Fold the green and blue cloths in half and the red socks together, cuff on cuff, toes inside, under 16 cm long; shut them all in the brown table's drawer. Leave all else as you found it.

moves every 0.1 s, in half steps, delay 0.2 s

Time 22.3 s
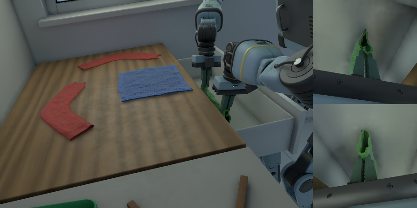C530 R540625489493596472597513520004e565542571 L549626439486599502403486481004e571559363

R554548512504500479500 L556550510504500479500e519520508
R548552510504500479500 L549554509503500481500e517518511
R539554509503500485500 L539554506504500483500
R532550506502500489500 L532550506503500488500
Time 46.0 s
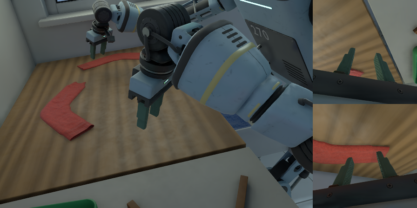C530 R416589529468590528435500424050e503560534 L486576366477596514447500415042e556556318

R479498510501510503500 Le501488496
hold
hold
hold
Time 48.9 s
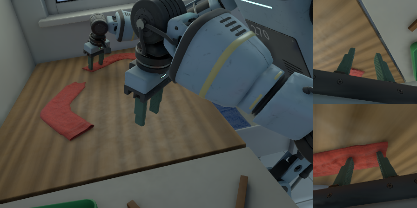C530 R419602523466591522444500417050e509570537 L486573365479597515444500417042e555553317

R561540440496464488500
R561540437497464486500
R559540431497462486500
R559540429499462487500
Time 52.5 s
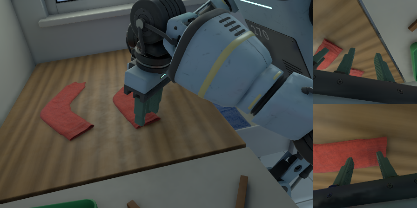C530 R478593416486599493550501413046e505569489 L486573365479597514445500417042e555553318

R515444591500546500500e471454581 L501494520500496500500
R517446595500548500500e475446586 L501494520500494500500e492490502
R515446594500548500500e478434588 L500494519499494502500e493482500
R515446594501546498500e485430586 L501496520500496500500e492486502
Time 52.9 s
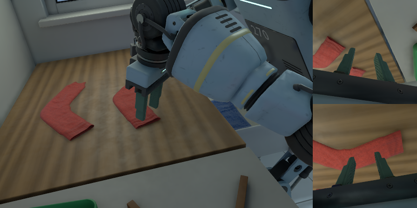C530 R481580435483598497519500402042e498559506 L486572369478597514448500414042e553552319

R513446590501544498500e493428584 L502496518500496500500
R513452583500542500500e500426577 L501496517500496500500
R510464564500534500500e504438563 L501496513500496500500
R506476542501522498500e505456544 L502498508
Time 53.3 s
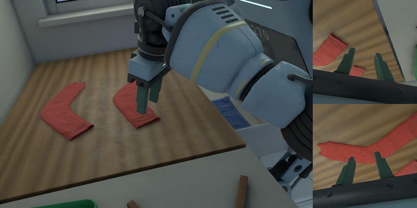C530 R484569454482598503486500401042e496543524 L486571373477597512451500413042e551550320

R501488520501510498500e503476521
hold
R501500498
hold
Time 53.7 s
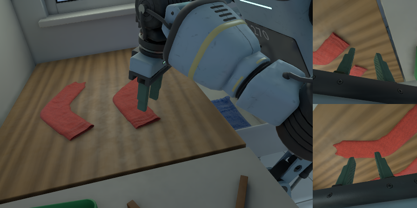C530 R485565460483598505476500403042e497537530 L486570375477597512452500412042e550550320

L500500500
hold
R492502502e501494506 L492502504500496500500
R477508506499498502500e503482509 L482506510501490503500
R453514513501498503500e506468520 L466512519499480504500
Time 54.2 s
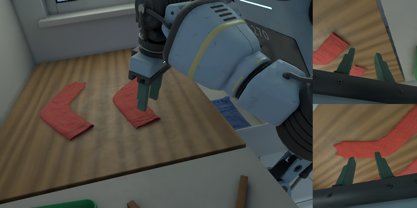C530 R485565460483598505476500403042e497537530 L486570375477597512452500412042e550550321

R427522517499496504500e506462523 L450518532498470506500
R410528520501496506500e505470515 L436522539500462507500
R401530523501496506500e503492507 L429524542501456510500
R398528521500494507500e499506497 L428522541501456510500
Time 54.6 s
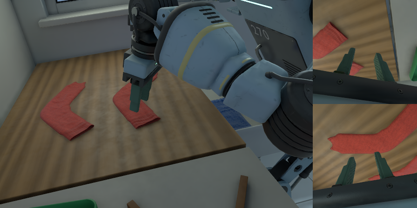C530 R473569462481598505478500402042e498530534 L478574380472596507469498405042e542552328

R399534522500494507500e497514493 L428526541499456509500
R398532521500494507500e496514488 L427526543499456509500
R396530523500494507500e493518478 L425524544501456510500
R396530523500494507500e493522474 L427522543501456510500
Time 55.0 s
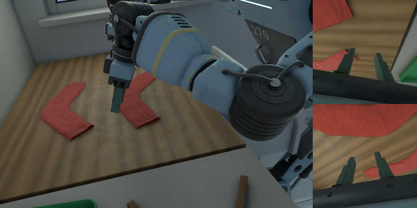C530 R451576467477597504482500402042e497532533 L462579389465594496502497400042e532553343

R399534522501494506500e489520462 L428526541499454509500
R400530521502494508500e490512457 L428524541498456511500
R406530520502494508500 L430524540499458509500
R420524517 L442518534499466509500
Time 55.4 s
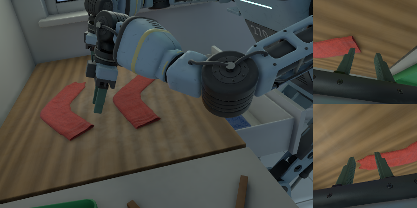C530 R428583472473596504486500401042e495536525 L445584398463591483536498407042e523552363

R445518511499498504500 L461514522500476507500
R468510505 L478508512499486504500
R487504501501498503500
L499500502
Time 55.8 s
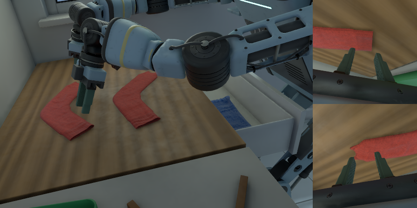C530 R413587476470595503488500401042e494537516 L434588404463589474557500418042e520548379

hold
hold
R498504499 L497506501
R494514498502502501500 L494514498501500503500
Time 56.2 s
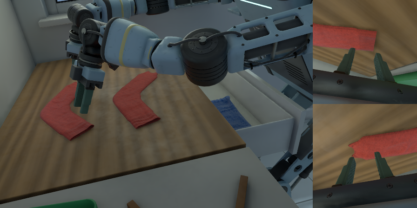C530 R412588476469595503489500401042e494537516 L434588405463589474557500418042e520548379

R489526498501502503500 L488526500498502506500
R485538497500504507500 L484538499495502508500
R483536496500504507500 L483544501495502508500
R485530497502504508500 L481546500493502510500
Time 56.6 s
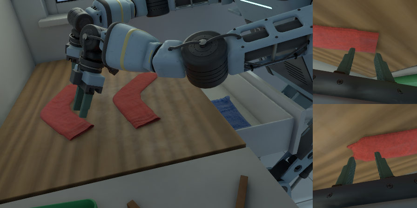C530 R410593475467594504487500401042e494540513 L432593405459587473556500417042e520550381

R488524497502502508500 L482540498495502508500
R493516496501502506500 L487530501496502507500
R497506498 L491518499
R498504499 L496512499
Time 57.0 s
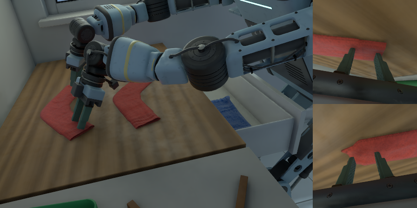C530 R407598475462592506485500401042e494543511 L428602405454583470555500417042e521554384

R497506501
R496508502 L498510499501500498497
R494506501 L500510500501500498496
hold
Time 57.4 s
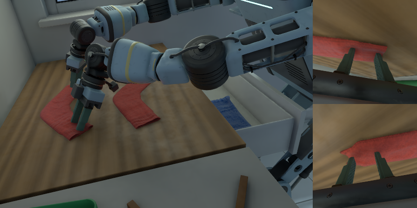C530 R407599475462592506485500401042e494543510 L428602405453583469555500417040e521553385

L501508498502500501503
R500500500
L501510498501500498500
hold
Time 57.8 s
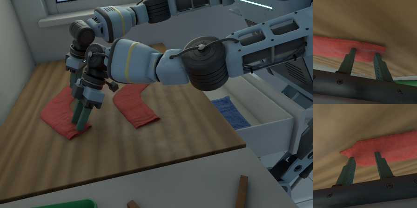C530 R407600475462592506485500401042e494543510 L427602405452582469555501416042e521554384

hold
R498504499
R498506499
R498506499
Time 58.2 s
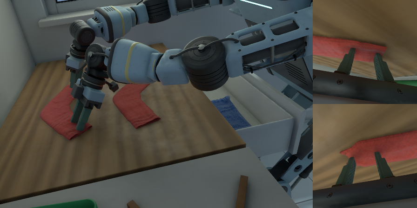C530 R407600475462592506485500401042e494544510 L427602405452582469555500416041e521554385

R497506501
R496506499
R496506499
hold
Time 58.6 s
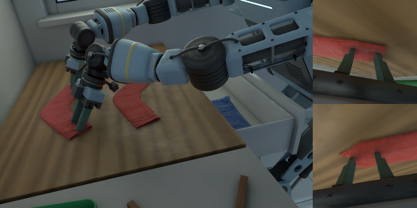C530 R407601475462592506485500401042e494544509 L427602405452582469555500416042e521554385

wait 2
R499504502
R497506501
R497506501
R498506499
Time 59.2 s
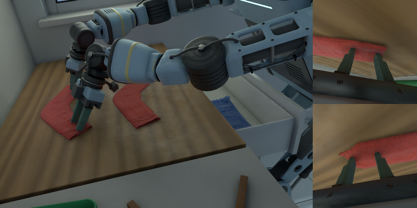C530 R406602475462592506485500401042e494544508 L427602405452582469555500416041e521554385

hold
R497508501
R497508501500500500500
hold
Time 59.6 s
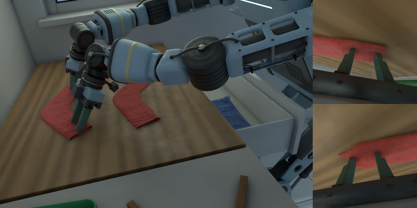C530 R406602475462592506485500401042e494545508 L427602405452582469555500416042e521554385

hold
R499508494500500500490 L498510503501500498490
R498508489500500500490 L495510508501500498490
R497508486500500500490 L492510512501500498490
R497508486501500498490 L492510512501500498490
